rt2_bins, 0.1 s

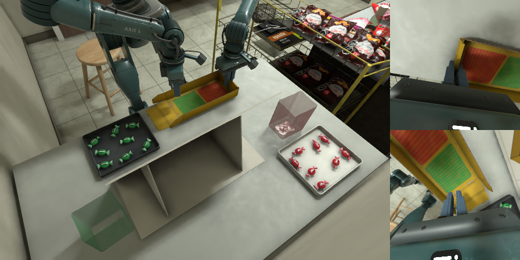R 459 -89 71, 6 -1 -100, 88 -47 6, 8. L 488 123 25, 0 0 -100, -6 -100 0, 6. Base. Camera 971 -383 652, -48 35 -81, 58 82 1

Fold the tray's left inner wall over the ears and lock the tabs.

0 144 123 128 132 124 86 243 128 135 128 128 128 128 243 128 128 128
